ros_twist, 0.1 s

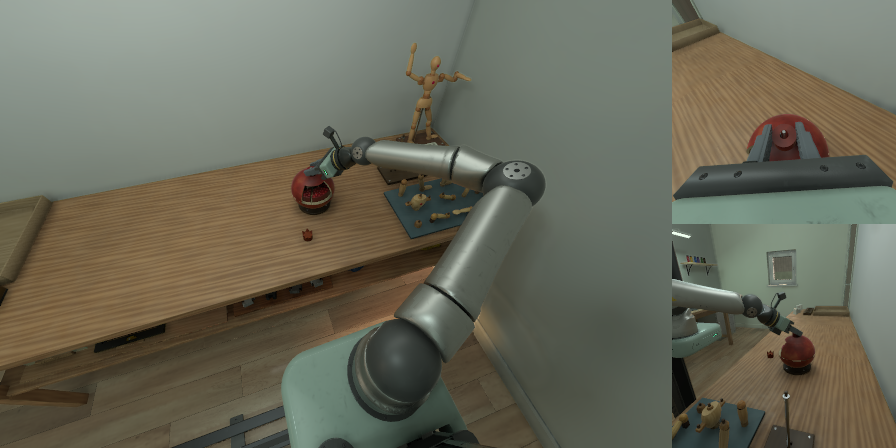R 660 -13 169, 57 58 -58, 71 -70 0, 32. Camera 3 126 736, 57 -20 -79, -33 -94 0

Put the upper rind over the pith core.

twist: {linear: {x: 0.001, y: 0.000, z: -0.007}, angular: {x: 0.00, y: 0.00, z: 0.00}}
gripper: {position: 0.000}
